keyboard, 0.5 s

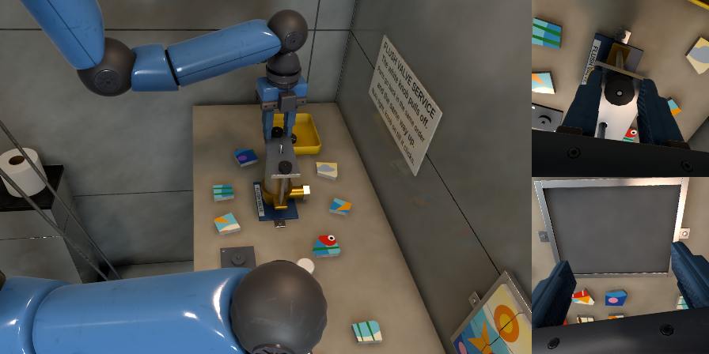R 29 524 164, 0 100 0, -29 0 96, 94. L 60 556 730, 0 100 0, 95 0 30, 37. Base. Camera 722, 4 69 72, 100 -6 0

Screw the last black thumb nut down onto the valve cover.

L> a1 q59
